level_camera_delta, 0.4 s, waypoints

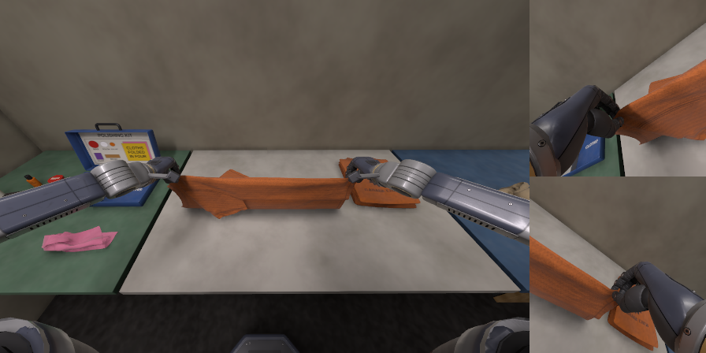R 305 427 457, 0 95 31, -1 -31 95, 0, tips 16 48 121, 22 59 126, 3 54 124, -13 50 122, -28 52 109. L -312 426 456, -1 95 31, 1 31 -95, 1, tips 14 -44 122, 17 -60 125, 2 -59 125, -13 -54 122, -27 -54 109. Base. Head 0 42. Camera 1450, 0 67 74, 100 0 0

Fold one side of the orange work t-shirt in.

R501474530503500500500t505530481i498474488m501490495r500500500l500500500 L499474530502500500499t506467480i503524489m502513494r500501500l500500500 B500500500
